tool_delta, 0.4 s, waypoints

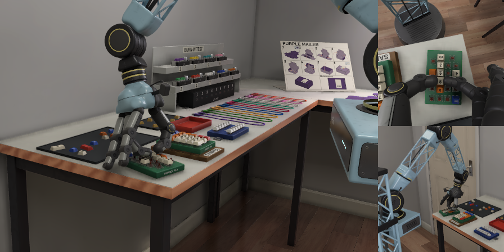R -73 311 969, 28 92 -26, -69 1 -72, 10, tips 0 -19 158, 30 110 168, 0 15 160, -30 112 168. Camera 340, 1 24 97, 100 -4 0

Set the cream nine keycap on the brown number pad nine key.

R501500491500500500490t500502499i500500500m500497498r500505496
